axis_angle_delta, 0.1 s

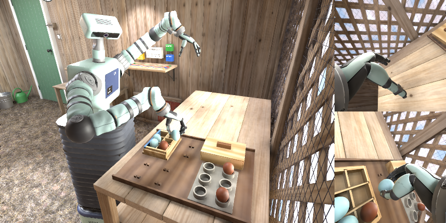R 504 -245 106, 0 -4 -100, 97 25 -1, 33, tips 13 16 104, 18 61 105, 3 62 105. L 544 110 387, 0 0 -100, -100 0 0, 81, tips 13 10 103, 18 -89 104, 3 -90 105. Base. Camera 580 -972 550, -14 90 -42, 99 14 -2

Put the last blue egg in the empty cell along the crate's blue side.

right position: -3.6 3.7 0.0; rotation: 0.05 0.03 1.00 8.9; gripper: 1.8; thumb: 0.1 0.8 -0.1; index: 0.0 -0.4 -0.1; middle: 0.0 -0.3 -0.1
left position: 0.0 0.0 0.0
base: 0.0 0.0 0.0
